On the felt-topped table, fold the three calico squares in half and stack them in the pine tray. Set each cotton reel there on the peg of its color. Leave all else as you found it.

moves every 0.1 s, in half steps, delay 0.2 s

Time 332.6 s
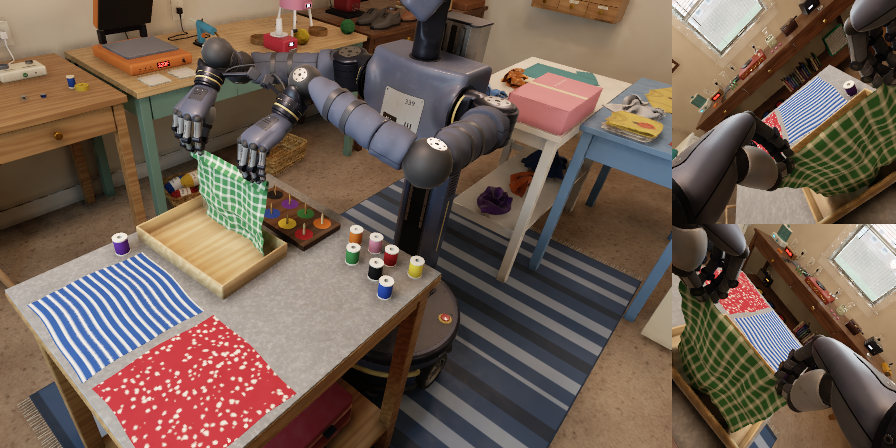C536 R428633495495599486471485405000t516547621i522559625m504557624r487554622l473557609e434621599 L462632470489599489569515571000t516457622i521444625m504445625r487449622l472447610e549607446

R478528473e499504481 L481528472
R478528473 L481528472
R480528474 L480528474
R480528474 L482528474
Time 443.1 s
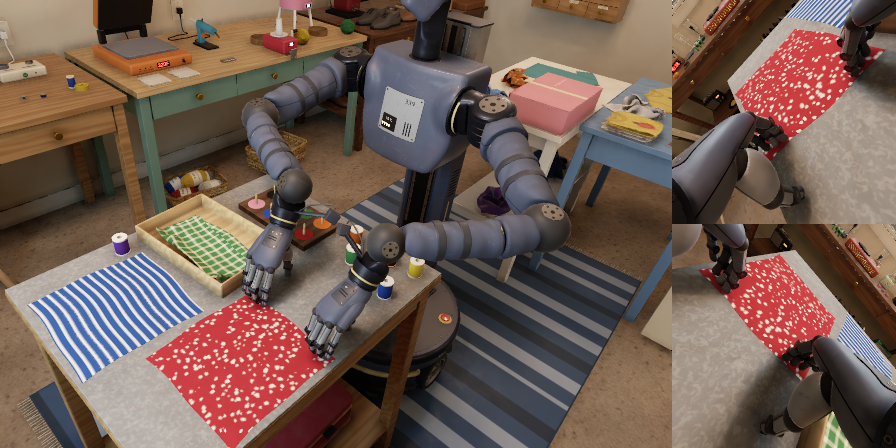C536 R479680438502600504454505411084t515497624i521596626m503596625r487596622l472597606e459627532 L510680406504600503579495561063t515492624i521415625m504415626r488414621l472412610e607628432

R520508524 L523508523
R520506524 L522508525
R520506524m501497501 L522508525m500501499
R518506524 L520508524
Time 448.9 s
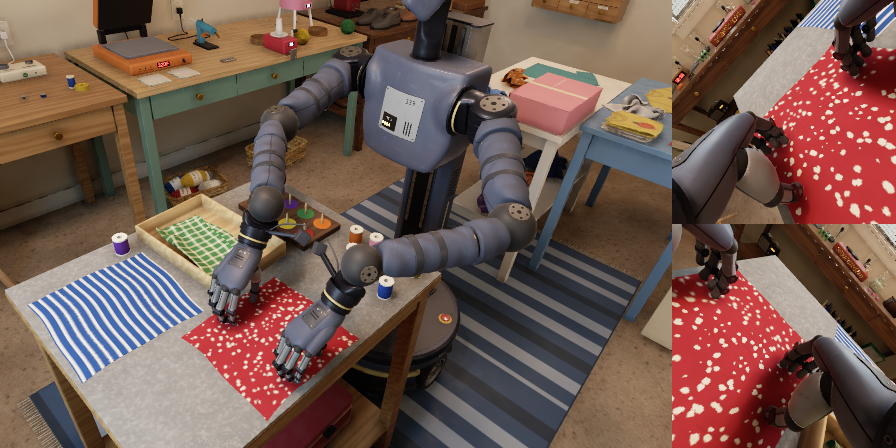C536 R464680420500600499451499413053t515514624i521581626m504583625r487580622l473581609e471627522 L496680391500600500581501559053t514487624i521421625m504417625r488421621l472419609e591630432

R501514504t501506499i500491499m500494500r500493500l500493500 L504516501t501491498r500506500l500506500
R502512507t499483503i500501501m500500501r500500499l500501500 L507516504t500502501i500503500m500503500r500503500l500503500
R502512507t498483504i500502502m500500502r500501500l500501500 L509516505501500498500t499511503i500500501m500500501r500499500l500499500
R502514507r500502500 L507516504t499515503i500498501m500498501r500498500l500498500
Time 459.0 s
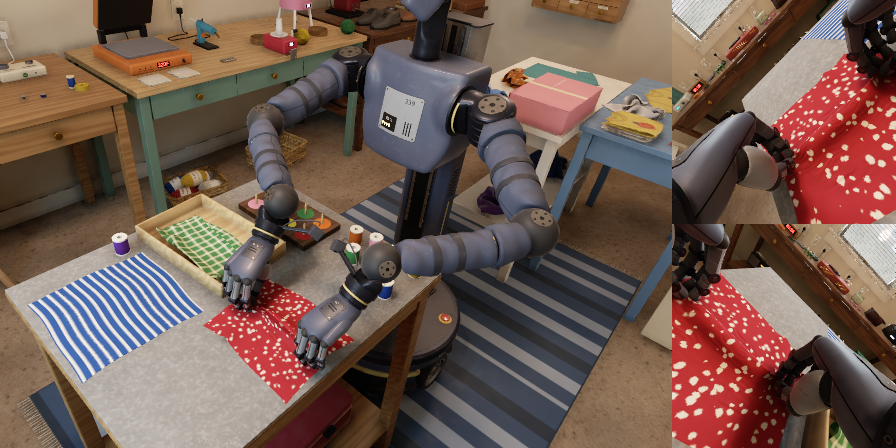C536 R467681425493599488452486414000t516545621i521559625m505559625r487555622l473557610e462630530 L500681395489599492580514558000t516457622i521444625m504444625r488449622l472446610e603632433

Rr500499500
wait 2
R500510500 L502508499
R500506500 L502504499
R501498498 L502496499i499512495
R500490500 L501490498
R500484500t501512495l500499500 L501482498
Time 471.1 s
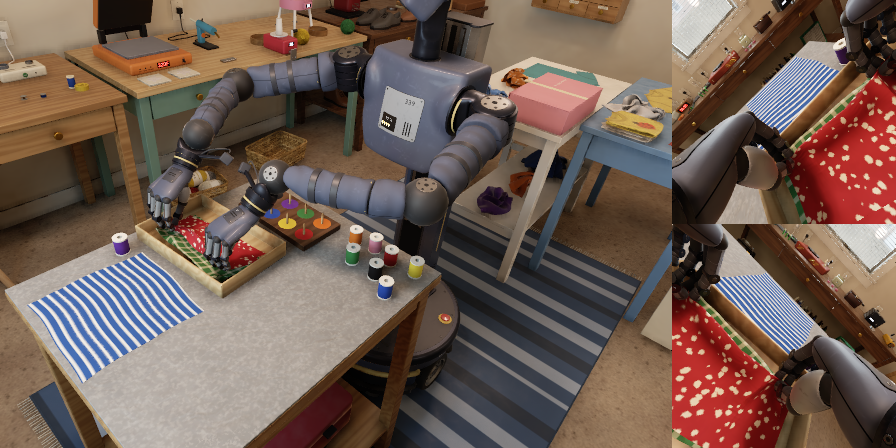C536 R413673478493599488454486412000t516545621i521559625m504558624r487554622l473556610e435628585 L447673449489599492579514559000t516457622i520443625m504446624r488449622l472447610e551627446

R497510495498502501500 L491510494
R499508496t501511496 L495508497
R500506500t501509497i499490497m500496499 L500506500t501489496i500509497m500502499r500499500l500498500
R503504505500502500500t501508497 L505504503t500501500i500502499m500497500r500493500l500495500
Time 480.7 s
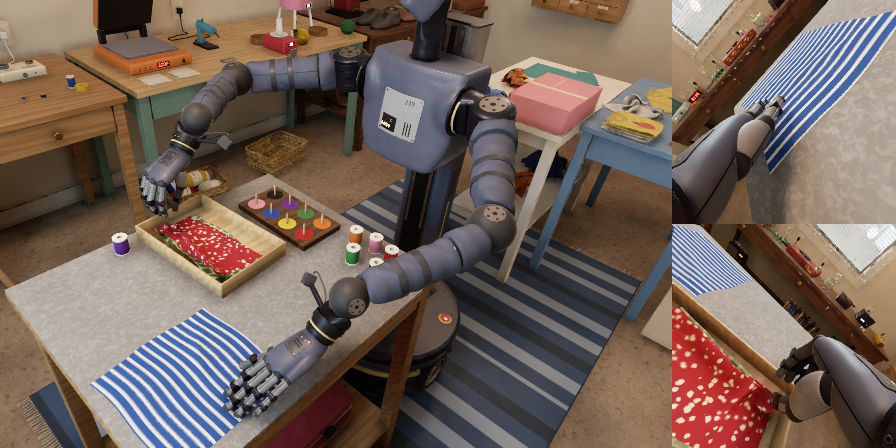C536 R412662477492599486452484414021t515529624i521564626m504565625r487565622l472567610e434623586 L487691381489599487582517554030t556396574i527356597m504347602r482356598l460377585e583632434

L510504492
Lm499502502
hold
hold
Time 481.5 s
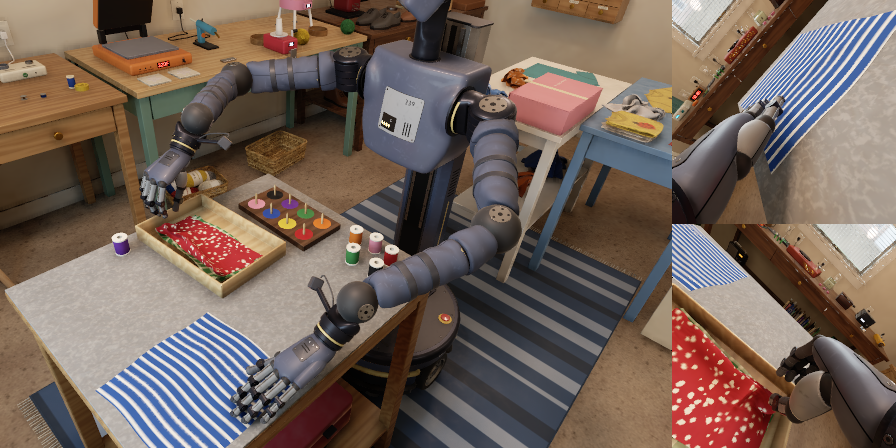C536 R413662477492599486452484414029t515525624i521569626m504569625r487569622l472571610e434623585 L490691379489599487582516555029t556396574i527356597m504347602r482356598l460377585e585632433

R523498467l501513497 L500486500m501499499
R527496460502500499500r500512499l500508497 L500484500
R533496453505500497500 L499482502
R539498448e511486445 L501482502m501499499
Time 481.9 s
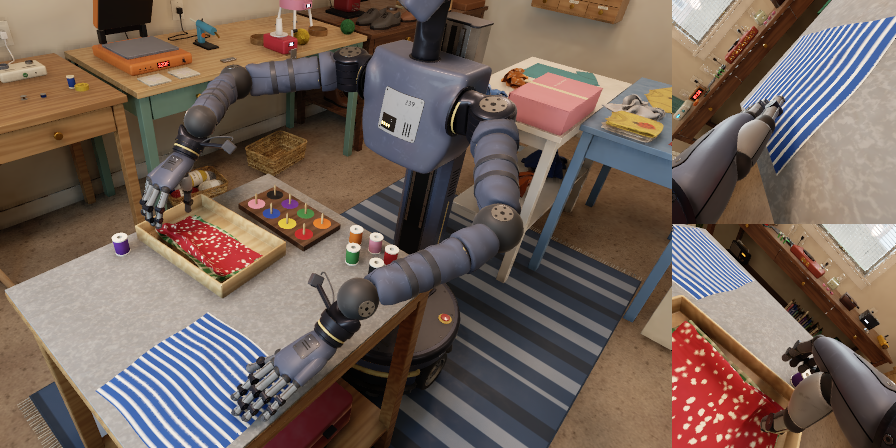C536 R418661469493599489452487413083t515497625i521596626m504596626r487594622l473594607e435623576 L490688378489599487582516555029t556396574i527356597m504348603r482356598l460377585e586630433

R541498447504498499500 L503484503
R541498449505500497500r500501500 L503484505
R541500449505500497500 L503484505
R543500449503500497500 L503484505501500498500
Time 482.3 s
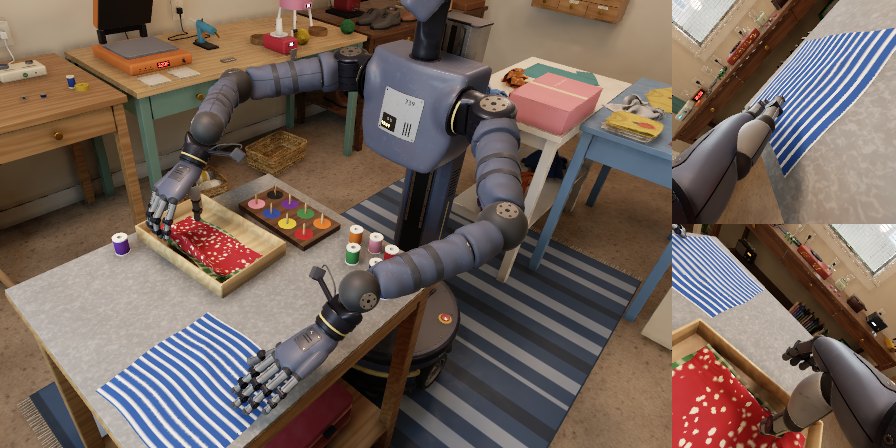C536 R425660459495600492452490413085t515497625i521596626m504596625r487596621l472597606e437621567 L491684379489599487582516555030t556396574i527356597m505347602r482356598l460377585e587629432

R543500449504500499500 L502486507
R544502452504500499500 L504486507502500499500
R546502452502500499500e527484445 L506486510505500497500
R548502453503500497500 L506486510505498495500
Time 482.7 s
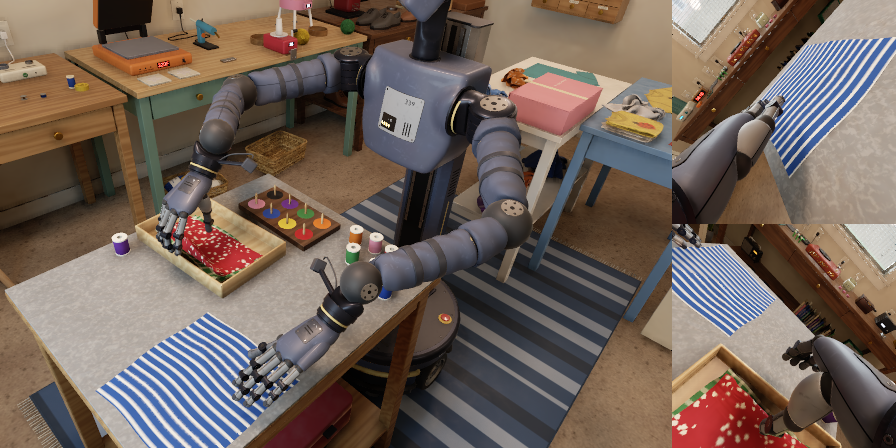C536 R434660448497600495452494413085t515497625i521596626m504596625r487597621l472597606e442621554 L491680380490599488582515555030t556396574i527356597m505347602r482356598l460377585e588627432

R548504453 L505486512503498495500
R550506453504500499500 L507488514505498495500
R550508453504500499500 L507488514505498495500
R551508456504500499500 L508488515505500495500
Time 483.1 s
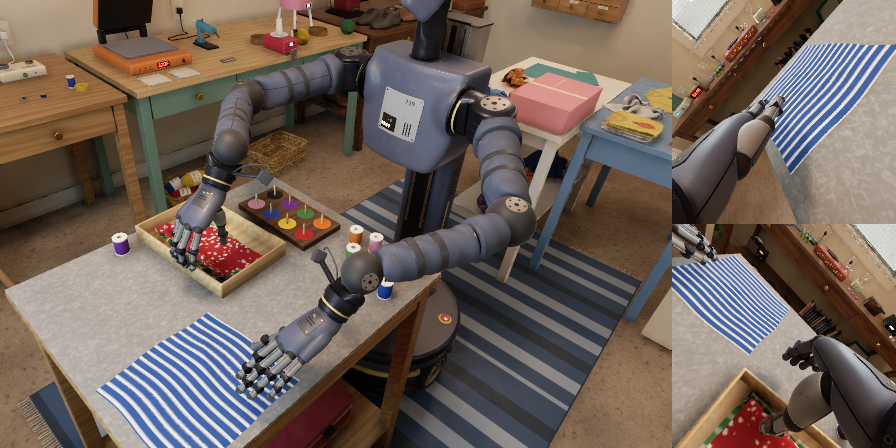C536 R444661438499600498452497412085t515497625i521596626m504596625r487597621l472597606e448619543 L493677383493599491582511556030t556396574i527356597m505347602r482356598l460377585e589625431

R549510457503500497500 L508488517507500496500
R544510458503500497500 L507490519508498494500
R539514463502500499500 L507492519506498493500
R533518470502500499500e540486465 L506494516505498495500
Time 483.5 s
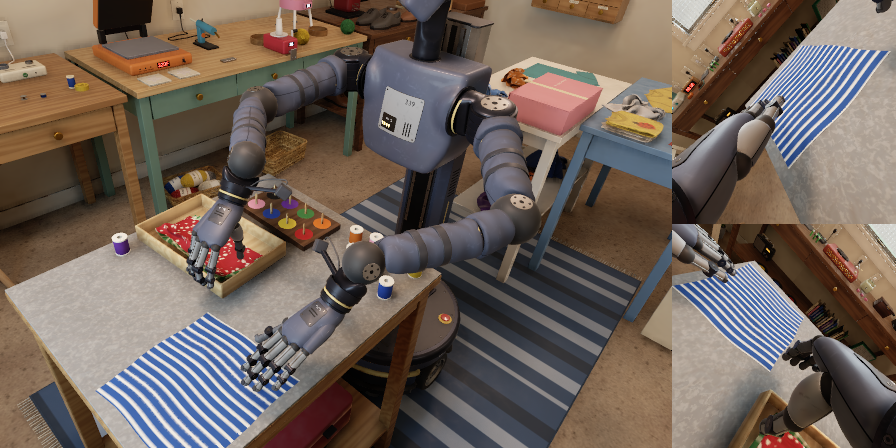C536 R455662428501600501452501412085t515497625i521596626m504596625r487597621l472597606e458619531 L495674386497600496582505557030t556396574i527356597m505347602r482356598l460377585e591623431

R525522476502500499500e535482472 L507494512505498495500
R520522480502500499500e532490475 L505496512505500495500
R514522485e524496482 L504500509503500497500
R509518488e520498487 L503498505502498499500e501492496
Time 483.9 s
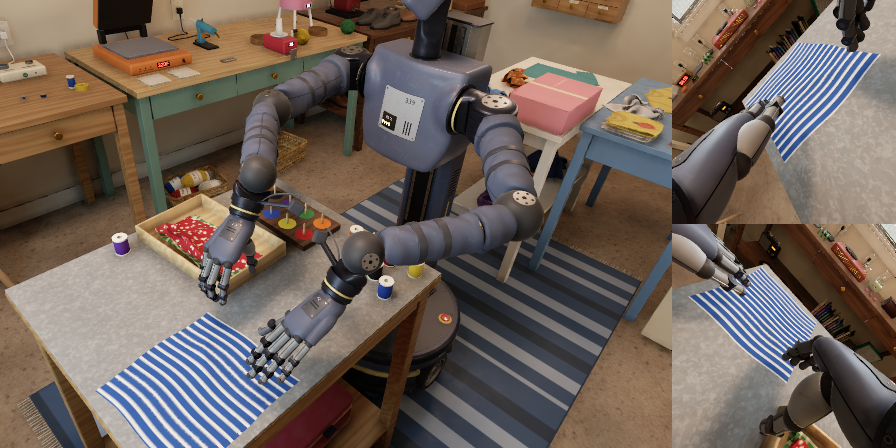C536 R462666422502600504452504412085t515497625i521596626m504596625r487597621l472597606e467618523 L496672390501600500581500559030t556396574i527356597m505347602r482356598l460377585e591621431

R503510495500500500500 Le499486498
hold
L499504502
R500502500
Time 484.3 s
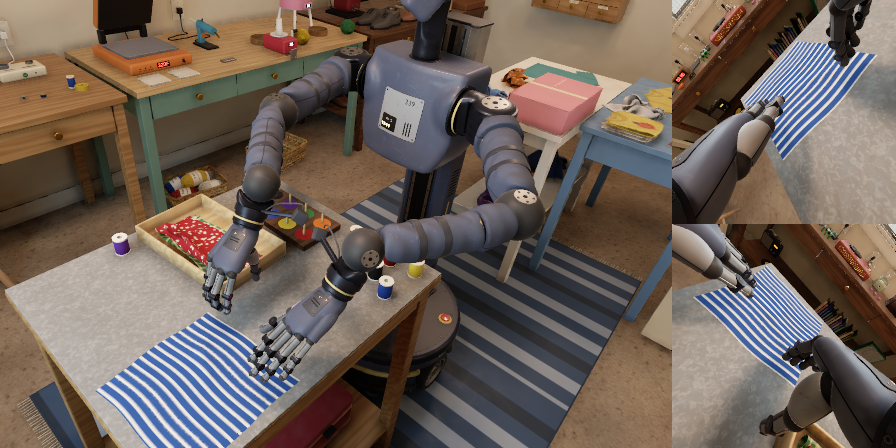C536 R463668420502600504452505413085t515497625i521596626m504596625r487597621l472597606e471618520 L497672391502600501581498559030t556396574i527356597m505347602r482356598l460377585e592620430

hold
Lt510508505i499505506m500502503
Lt522533521i497512512m500512511r501505506l501501501
Lt514562538i495526521m499529519r503513512l503505507
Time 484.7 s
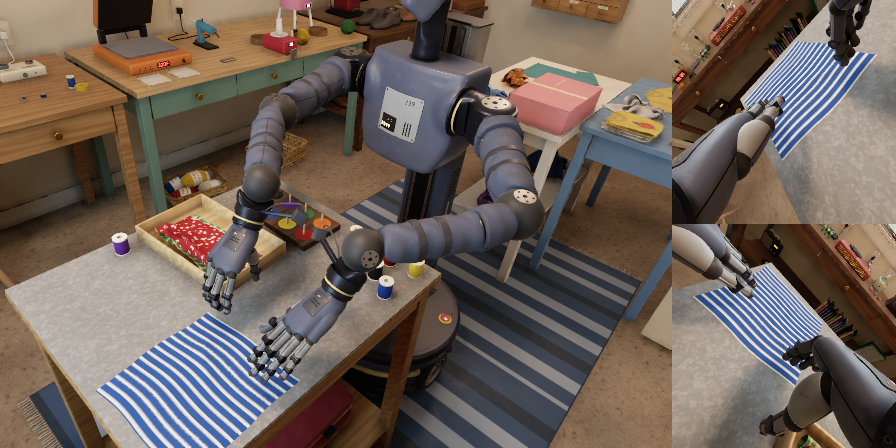C536 R463669420502600504452505412085t515497625i521596626m504596625r487597621l472597606e471618520 L497672391502600501581498559030t556396574i527357597m505347602r482356598l460377585e591620430

Lt480584544i496527519m499535518r504527519l508512513
Lt441585529m500532511r504530517l509514513
Lt450556512i499514507m500519504l507509508
Lt467529499r501512504
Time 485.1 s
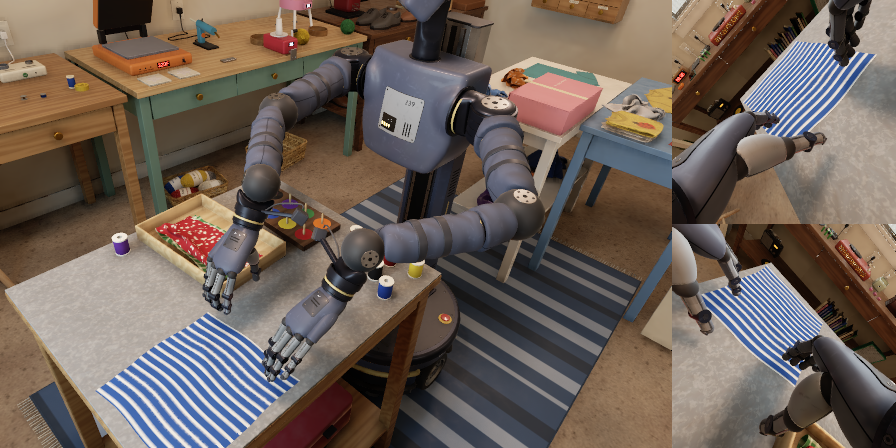C536 R463669420502600504452505412085t515497625i521596626m504596625r487597621l472597606e471618520 L497672391502600501581498559073t562470620i522384619m504380623r486376614l466386595e591620430

Ll502504503
Lt493504499
hold
hold
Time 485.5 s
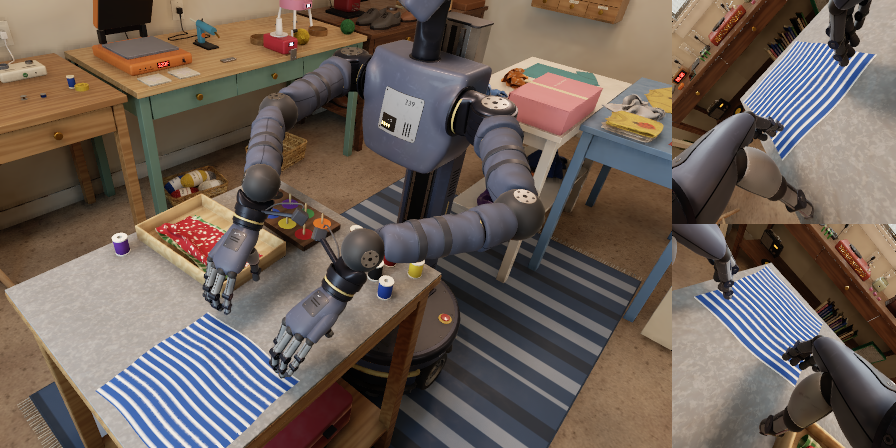C536 R463668420502600504452505412085t515497625i521596626m504596625r487597621l472597606e471618520 L497672391502600501581498559096t517512623i521394624m504393625r487393621l472396602e591620430

R500504500 L498504499501500498500t500497501i500505501m500504500r500504501l500502501
R500506500 Lt500489501i500515501m500512500r500512501l500508504
R500512500 L494508498501502498500t500485501i500515501m500513500r500513500l500508504
R498514499 L494510500502502499500t500488500i500512500m500513500r500511500
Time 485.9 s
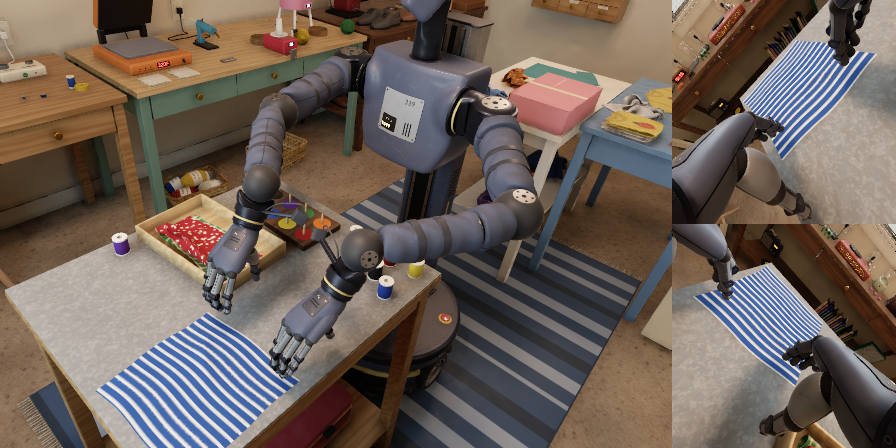C536 R463669420502600504452505412085t515497625i521596626m504596625r487597621l472597606e471618520 L497672391503600502581497559093t515508624i521401625m504398625r487398622l472399604e591620431

R498516499 L492512500502500499500t500490500i500505500m500511501r500510500l501506503
R498518499 L494512498501500498500t500495500i500504500m500505500r500505500l501508503
R498520499 L494512500501500498500i500501500m500500501r500504500
R498518499502500501500 L496514501501500498500t500493500i500504500m500501500l500504501
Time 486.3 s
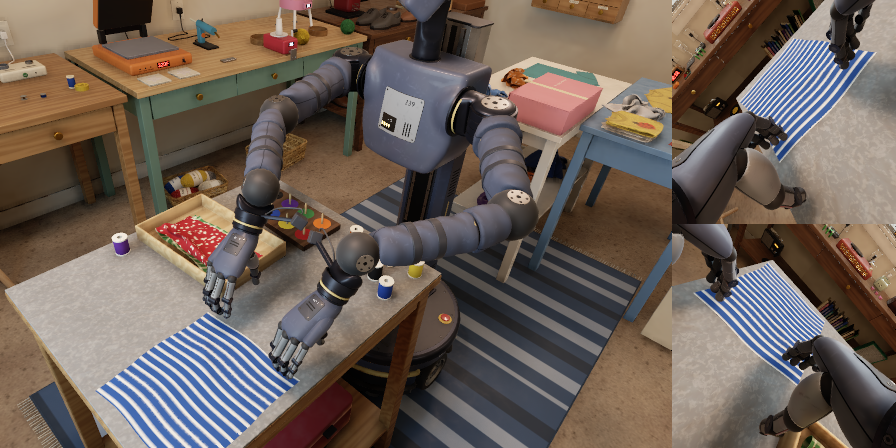C536 R463671420502600504452505412085t515497625i521596626m504596625r487597621l472597606e472620520 L495674390504600503581495559067t515494624i521413625m504412625r487412622l472406607e589621431

R498518499 L498514499t500501500i499500500m500501500
R500520500 L500514500t500495500i500503500m500503499
R498520499 L500512500t500502500i500499500
R498518499 L500514500m500501500
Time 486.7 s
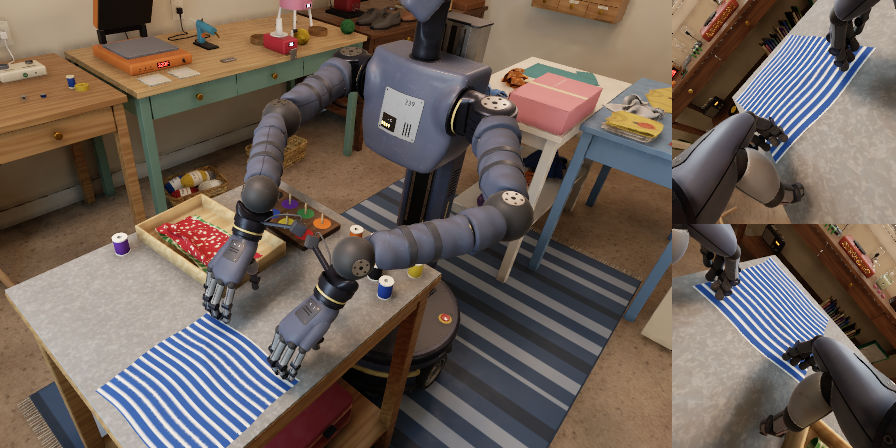C536 R463675420502600505452506413085t515497625i521596626m504596625r487597621l472597606e473621520 L495677390505600503581494558062t515491625i521415625m504413625r487414622l473412609e587622431

R498516499 L500514500501500498500
R500516500 L500512500
R500512500 L500510500
R500508500501502498500 L500508500
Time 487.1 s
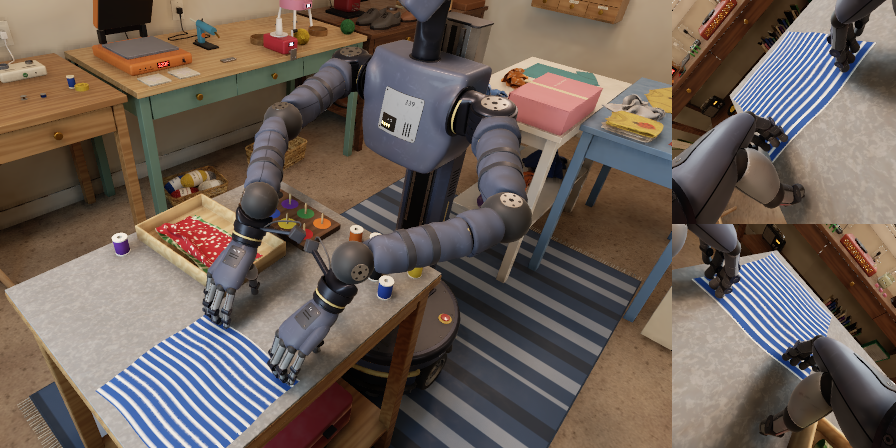C536 R462679420502600505452506412085t515497625i521596626m504596625r487597621l472597606e474623519 L495679390506600503581494558062t515491625i521415625m504414625r487414622l473412609e587623431

hold
R500504500500500500500
R501506502 L503506503
R505504505 L507506506
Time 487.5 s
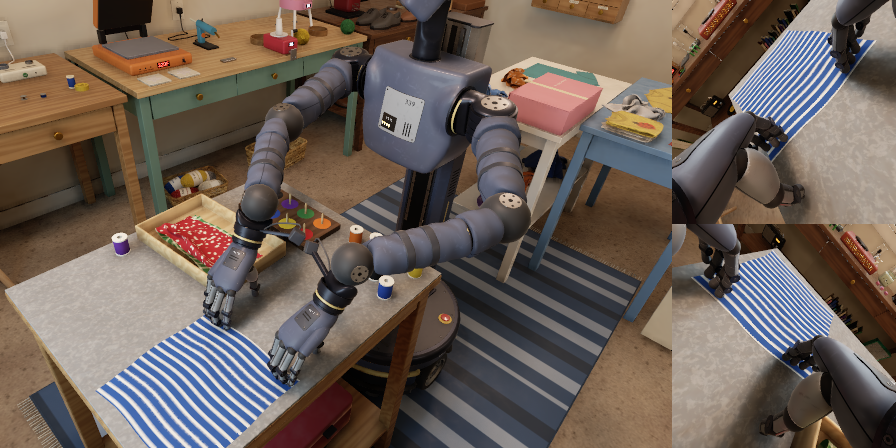C536 R463680420503600505451506413085t515497625i521596626m504597625r487597621l472597606e475624519 L495680390505600503581494558062t515492625i521414625m504414625r487414622l473412609e586624431

R508504508 L510506509
R511504511 L511504511i500501500
R515504514 L514504516
R518504517m500498500 L518504517i500502500
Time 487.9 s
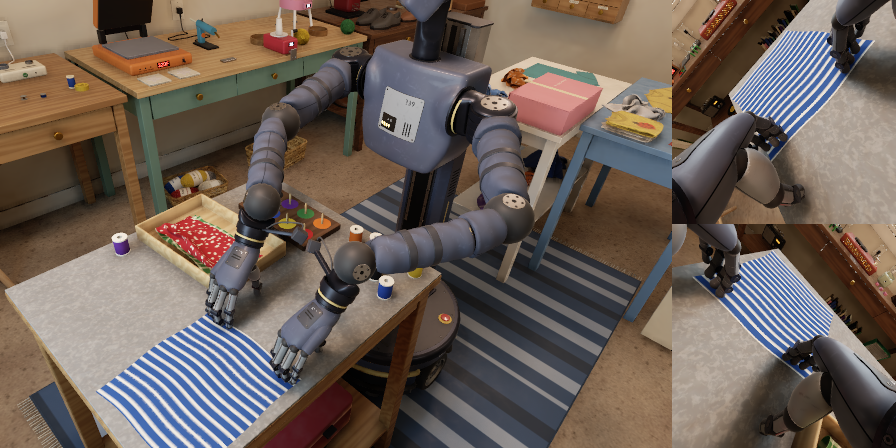C536 R464680421502600505452505413085t515497625i521596626m504598625r487597621l472597606e473624520 L496680391505600503581494558063t515492625i521413625m504414625r487414622l472412609e588624431

R521504522m501497500 L520504520502500501500
R522504525 L521504520m500502500
R522504525 L523504523
R524504525502502499500e479488515 L525504523501502498500
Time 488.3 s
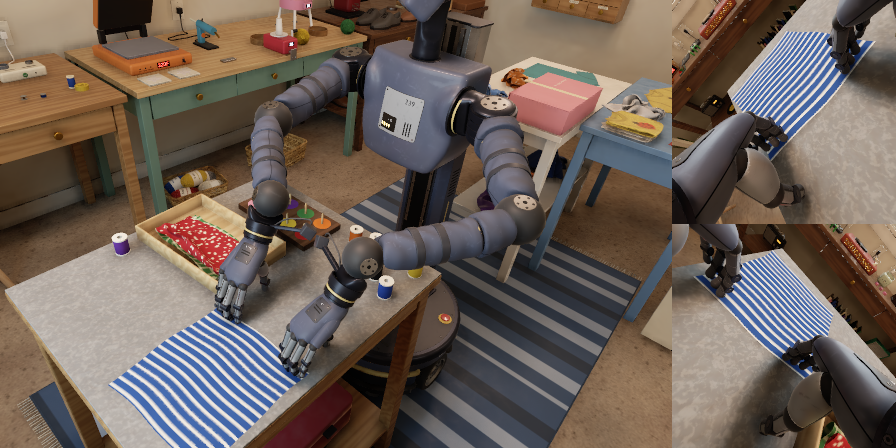C536 R468680425502600505452505413085t515497625i521596626m504598625r487597621l472597606e468625524 L500680395505600503581494558062t515492625i521415625m504414625r487414622l472412609e593624431

R524504525 L524504525
R524504525m500497501 L525504523
R525504523 L523504523
R524504525 L523504523
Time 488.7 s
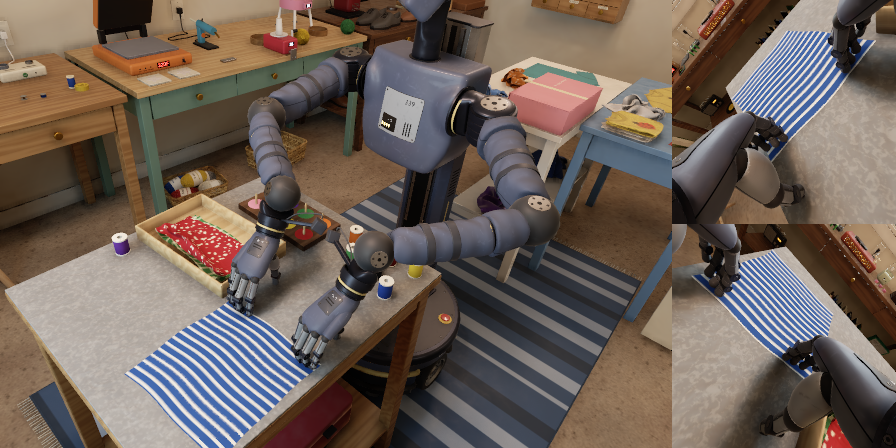C536 R474680431502600505451506413085t515497625i521596626m504597625r487597621l472597606e463624528 L505680401505600503582494558062t515492625i521415625m504414625r487414622l472412609e601623431

R524504525m499497500 L524504525m500501501e529488502
R526504526 L524504525
R524504525m500497500 L525504523
R524504525500502500500 L525506523502502499500i500499500
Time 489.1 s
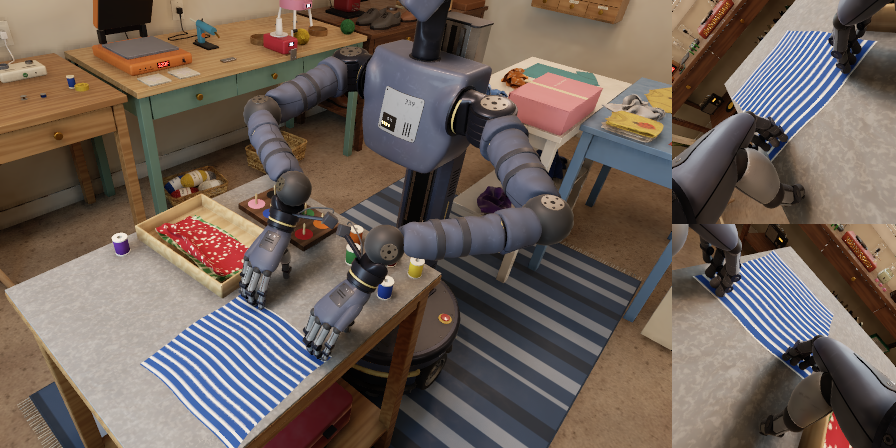C536 R478680436502600505451506413085t515497625i521596626m504596625r487597621l472597606e460624530 L510680405505600503582494558062t515492625i521415625m504414626r487414622l472412609e606623431

R524504525 L523506523
R524504525 L525506523m500503500
R525504523 L525506523m500503499
R525504523 L525506523
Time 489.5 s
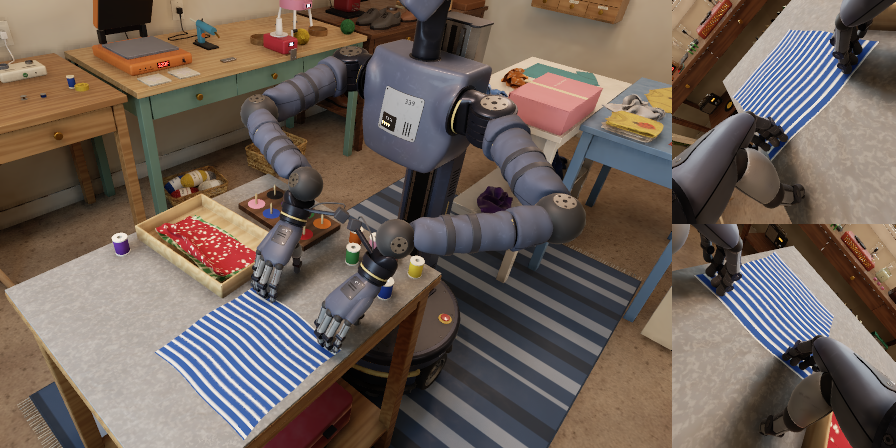C536 R484680442502600505450505414084t515497625i521596626m504596625r487597621l472597606e458625533 L515680411505600503582494557063t515492625i521414625m504413626r487414622l472412609e613622432

R524504525 L523506523
R522504525e492492506 L523504523500502500500m500502500
R519504522e496488501 L521504522i500502500
R518504517m500498501 L518504517
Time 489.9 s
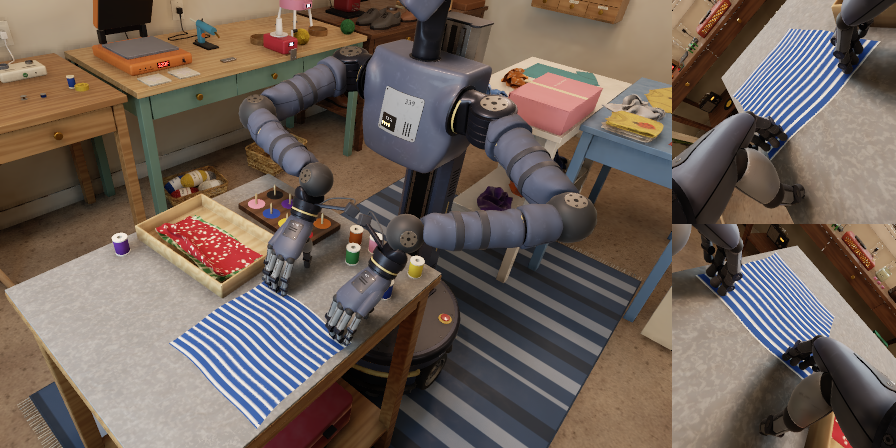C536 R489680446502600505450505414084t515497625i521596626m504596625r487597621l472597606e457626534 L520680415505600503582494557062t515492625i521413625m504416625r487414622l472412609e617622433

R517504515502502499500 L515504514i500503500m500499500
R513504514 L511504511
R511504511m500498500 L508504508i500503500
R509504506 L507504506
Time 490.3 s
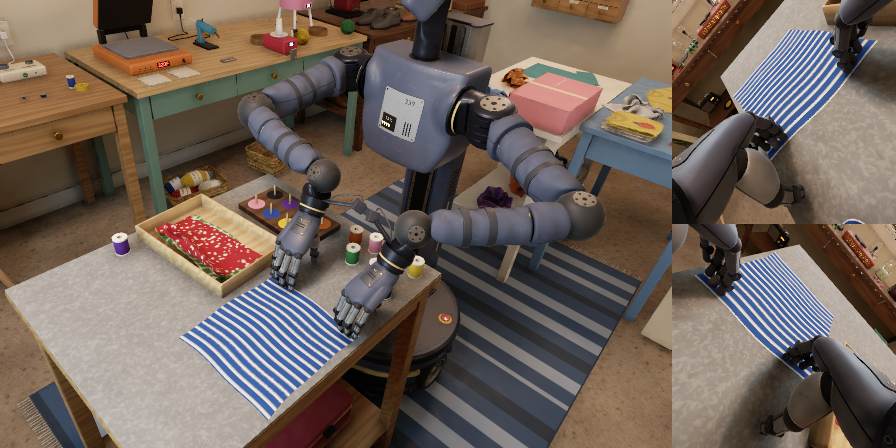C536 R493680450502600505449506414085t515497625i521596626m504597626r487597621l472597606e456625534 L524680419505600503583494556062t515492625i521413625m504416625r487414622l472412609e622621434

R503504503m500497500 Li500503500m500499501
hold
R500504500
L500504500i500499500
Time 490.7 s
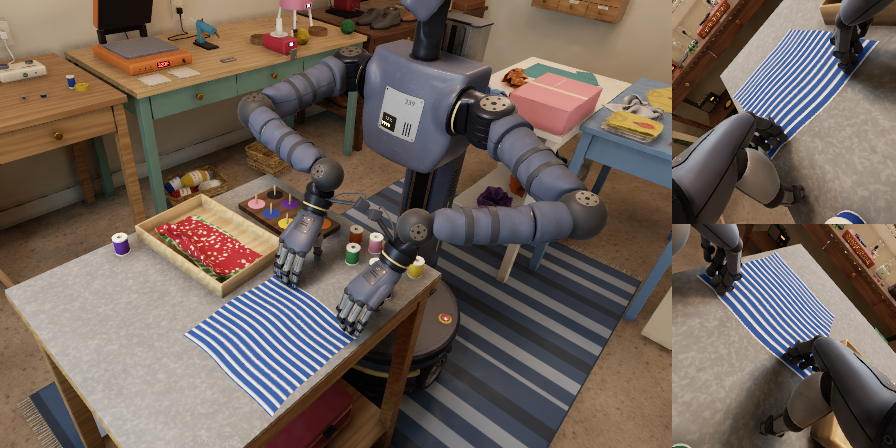C536 R494680451502600505449506414085t515497625i521596626m504597625r487597621l472597606e456625535 L525680420505600503583494556062t515492625i521416625m504415625r487414622l472412609e623621434

hold
L500504500i500498500m501500500
R500498500 L500498500
R498492499498500499500m500498500 L498492499
R497484497 L497484497499500502500
R495478495498498501500t500504500i500497500m500496500r500495500l500497501 L495478497i500501500m499500500r500503500l500503500
R492480492t500511500i500489500m500490500r500488500l501490503 L494480492498498501500t500495500i500503500m499502500r500506500l500506500
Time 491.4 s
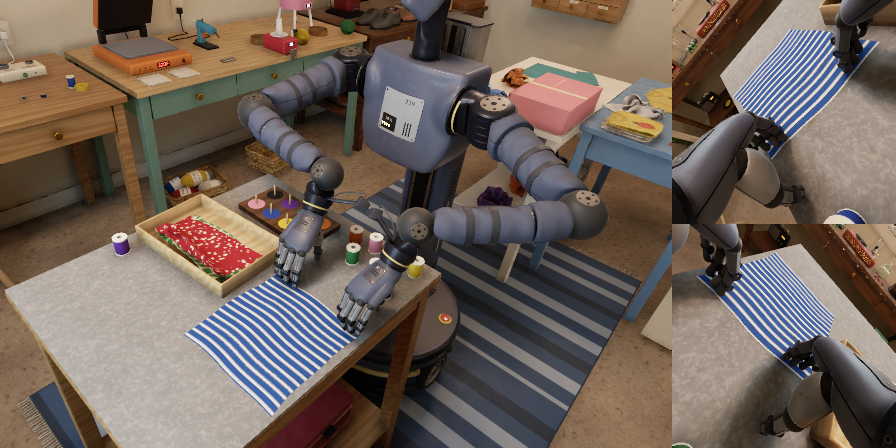C536 R494679451503600505449506414084t515497625i521596626m504595626r487597621l472597606e456625535 L525679420505600503582494556062t515492625i521415625m505414625r487414622l472412609e623621434

R487486488498500501500t500511500m500495500 L489486489498498501500t500500499i500501500m499500500r500501500l500501500
R480490480498500501500t500503500i500497500m500495500r500495500 L480490482499500502500t500500499m500501500l500498500
R474490472498498501500t500503500i500497500m500497500r500498500 L474490474499500504500t500502500e481490493
R470492467i500499500m500499500 L469492469l500499500
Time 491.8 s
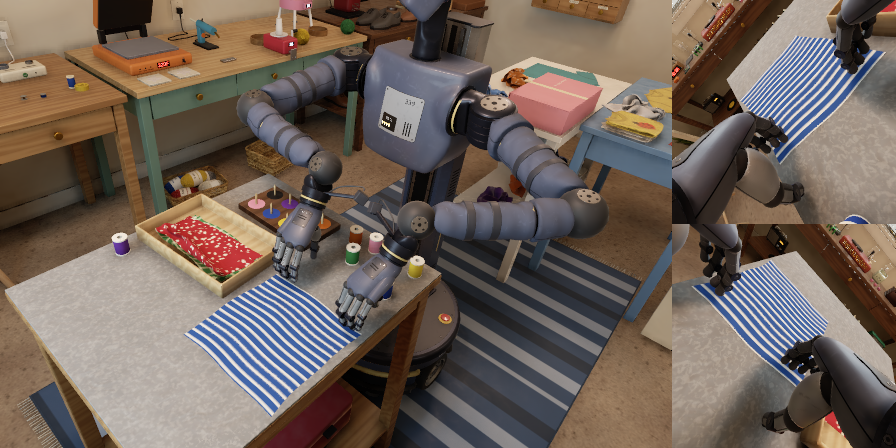C536 R492674449502600504450504414066t515506625i521587626m504587625r487587621l473589609e455623535 L523675418504600502582496557058t515489624i521416625m504415625r487418622l472416609e622620434

R466494466498500501500t501510500i500495500m500498500 L468494466
R464498463498500501500t501500500i500501500m500499500 L464496465498498501500
R464498463t500508500i500496500m500497500e509488488 L464498463
R466500464498500501500t500497500i500501500m500500499e509488490 L466500466
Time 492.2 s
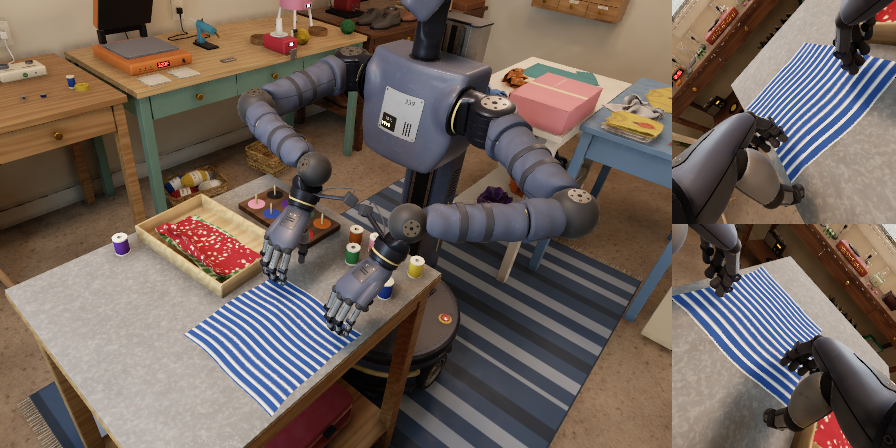C536 R486672443501600502450502413060t515510625i521585626m504585625r487585621l473587609e456622533 L517672412502600502582497557061t515491624i521416625m504415625r487416622l472413609e616619432

R466502464m500501500e511494489 L468502466499500502500
R466506464498498501500e514496485 L466506466499500504500
R464506463 L464506463
R464508463 L466510466498498501500
